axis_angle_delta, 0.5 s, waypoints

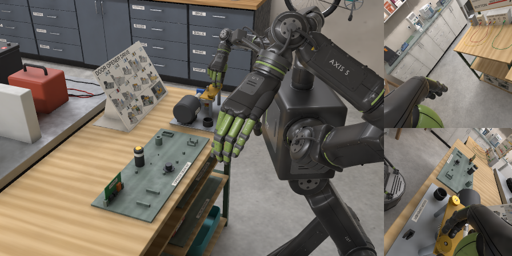R 184 -688 123, 3 -1 -100, 50 86 1, 33, tips 15 23 124, 24 71 125, 6 71 125, -10 40 66, -21 39 59. L 270 415 508, 0 1 -100, -77 -64 -1, 96, tips 15 12 123, 21 -106 124, 4 -106 125, -13 -107 122, -28 -104 102. Base. Camera 385 1085 939, -3 -86 -51, -100 5 -1

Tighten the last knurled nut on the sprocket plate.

right position: 0.0 -0.1 -0.1; rotation: -0.59 0.66 -0.45 0.6; gripper: 0.6; thumb: 0.0 1.2 0.0; index: 0.0 -1.2 0.0; middle: 0.0 -1.3 0.0; ring: 0.0 0.0 0.0; little: 0.0 0.0 0.0
left position: 0.0 0.0 0.0
base: 0.0 0.0 0.0
